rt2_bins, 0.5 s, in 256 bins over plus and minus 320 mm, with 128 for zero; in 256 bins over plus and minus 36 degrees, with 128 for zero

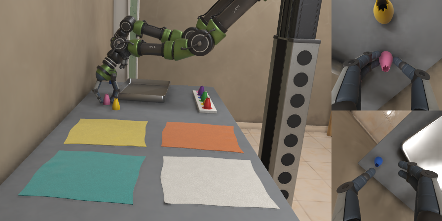R 717 -335 108, 0 1 -100, -82 58 1, 50, tips 0 -34 145, 12 33 146, -12 33 146. L 712 95 22, 0 0 -100, 89 46 0, 27, tips 0 22 146, 12 -21 147, -12 -23 147. Base. Camera 490 1510 397, -3 -96 -28, -100 1 5

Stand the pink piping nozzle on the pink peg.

0 128 128 128 128 128 128 153 128 128 128 128 128 128 128 128 128 128 128 128 128 128 128 234 128 127 128 128 129 128 128 128 128 128 128 128
